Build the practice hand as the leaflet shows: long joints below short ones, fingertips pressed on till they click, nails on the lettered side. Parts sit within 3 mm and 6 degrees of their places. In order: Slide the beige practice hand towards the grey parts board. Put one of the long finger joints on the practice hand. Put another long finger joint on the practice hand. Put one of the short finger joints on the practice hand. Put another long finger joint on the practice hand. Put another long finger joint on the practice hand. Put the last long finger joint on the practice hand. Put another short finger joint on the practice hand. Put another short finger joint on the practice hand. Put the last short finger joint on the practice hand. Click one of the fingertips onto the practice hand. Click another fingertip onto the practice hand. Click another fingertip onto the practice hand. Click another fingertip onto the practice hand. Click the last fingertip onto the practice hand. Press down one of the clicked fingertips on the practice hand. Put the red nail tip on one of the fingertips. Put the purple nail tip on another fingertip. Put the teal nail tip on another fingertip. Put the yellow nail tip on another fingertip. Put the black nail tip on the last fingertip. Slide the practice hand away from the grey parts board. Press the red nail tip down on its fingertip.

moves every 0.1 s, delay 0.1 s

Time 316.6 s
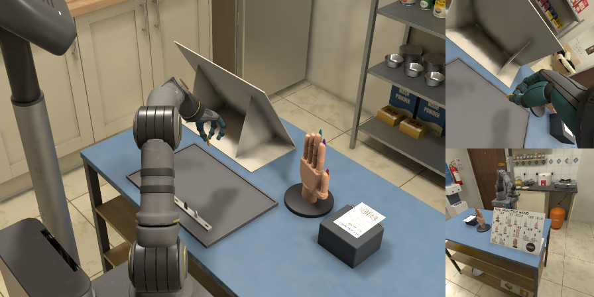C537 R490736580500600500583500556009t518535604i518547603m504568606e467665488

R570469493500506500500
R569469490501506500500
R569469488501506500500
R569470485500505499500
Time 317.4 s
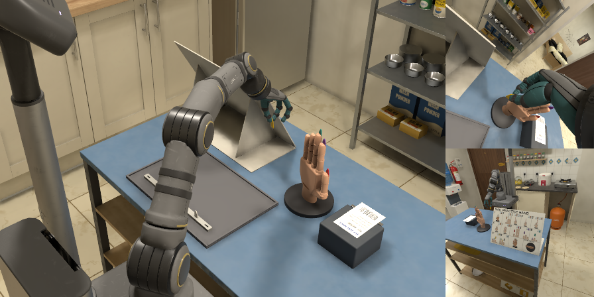C537 R533717574500600500589500545009t518535604i518547603m504568606e482666486

R557481478500505500500
R547488480
R537495483501503499500
R524502488
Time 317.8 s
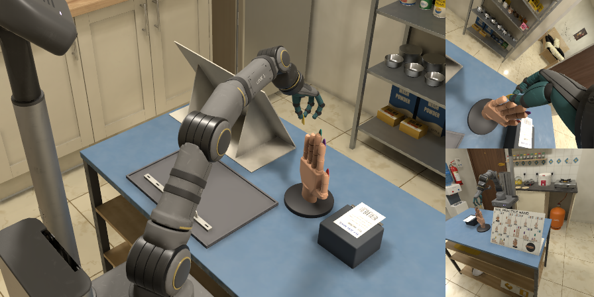C537 R552711567500600500591500541009t518535604i518547603m504568606e490669486

R514506493
R507506496
hold
hold
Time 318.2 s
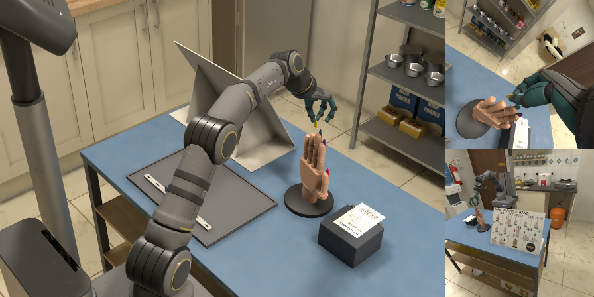C537 R558712564501600501592499540009t518535604i518547603m504568606e492670485

hold
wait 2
R500499500500500501500
hold
hold
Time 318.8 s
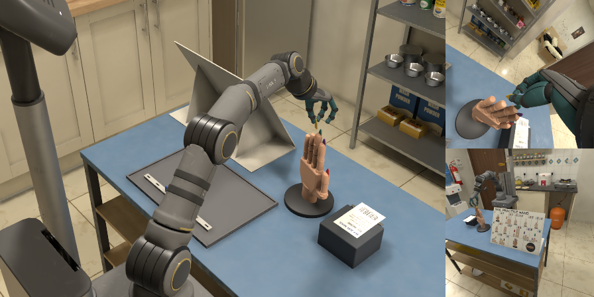C537 R558712564500600501592499539009t518535604i518547603m504568606e492670485

hold
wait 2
R502504497497500504500
R503508495495500508500
R503511495
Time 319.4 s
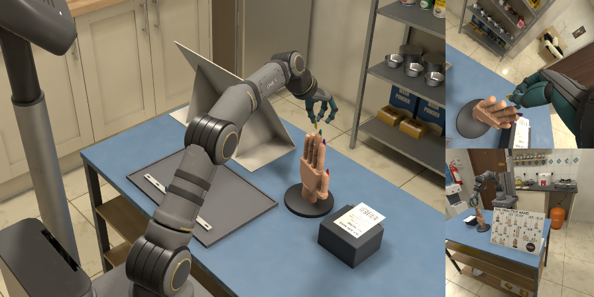C537 R558712564499600500592501539009t518535604i518547603m504568606e493670485

R503510496497500505500
R501507497
R499504498
R499503498
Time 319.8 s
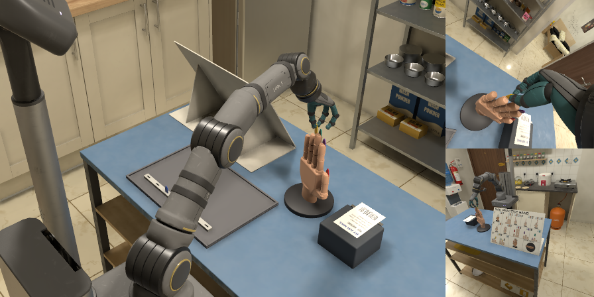C537 R559715563493600496592508539009t518535604i518547603m504568606e496673487

R499503499
R500503499
R500504499
R501505500
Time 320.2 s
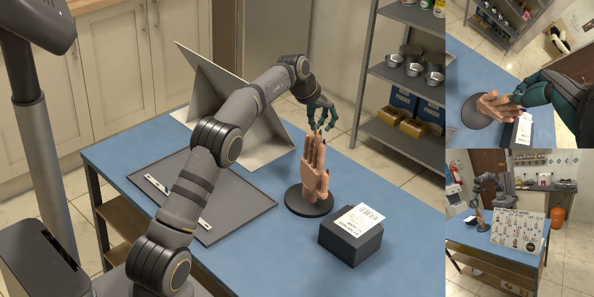C537 R558717563493600496592509539009t518535604i518547603m504568606e495673487

R501505500
R501505500
R501505499
hold
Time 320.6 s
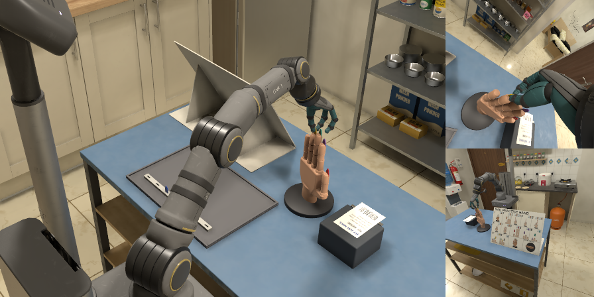C537 R558718563493600496592509539009t518535604i518547603m504568606e495673487

hold
hold
hold
Rt501497500i500502500
Rt502498500
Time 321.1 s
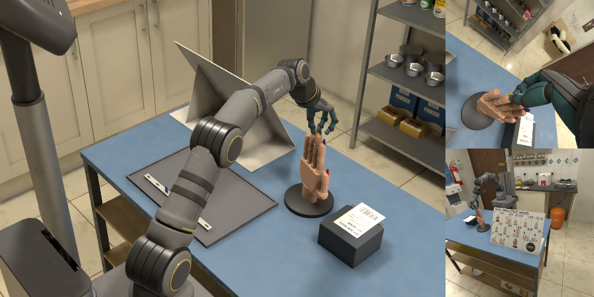C537 R558719563493600496592509539009t518535604i518547603m504568606e495673486

Rt503498500
Rt502497500i499502500
Rt499498500
Rt498499500i500502501
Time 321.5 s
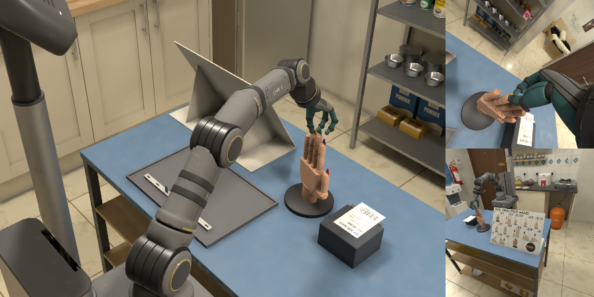C537 R558719563493600496592509539014t521532604i518549603m504568606e495673486

Rt497499500i500503501
Ri500503501
Ri500503501
Rt499499500i500503501
Ri500503501
Rt500499500i500503501
Ri500502500
Rt500499500
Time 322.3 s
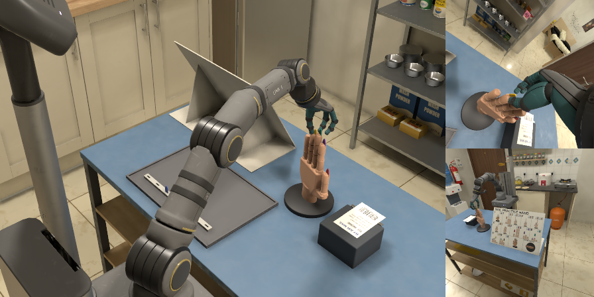C537 R558719563493600496592509539019t517530604i517556605m504568606e495673486

R500499500t500499500
R500495500t500499500
R500488500t500498500
R499478500
R496469500501499500500
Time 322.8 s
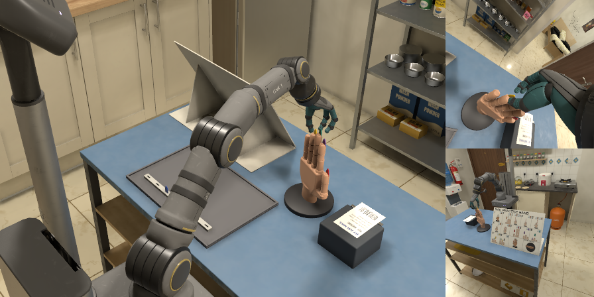C537 R558717563493600496592509539021t517529604i518557605m504568606e495673487

R488469502501498500500t499498500
R477474504501497499500t499498500
R463489506501496499500t499497500
R452503506500496499500t500497500
